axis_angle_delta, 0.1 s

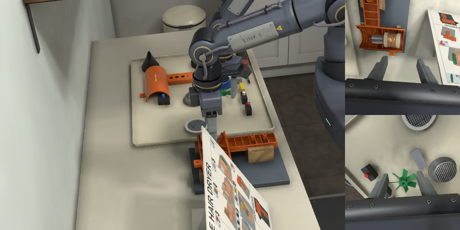R 444 -155 823, 3 6 -100, 90 -45 0, 58. L 519 208 967, 0 0 -100, 0 100 0, 60. Base. Camera 617 1322 1810, -1 -81 -58, -99 7 -9

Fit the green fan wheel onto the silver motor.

right position: 0.9 2.4 0.7; rotation: 0.87 -0.36 0.33 9.0; gripper: 5.4
left position: 0.0 0.0 0.0
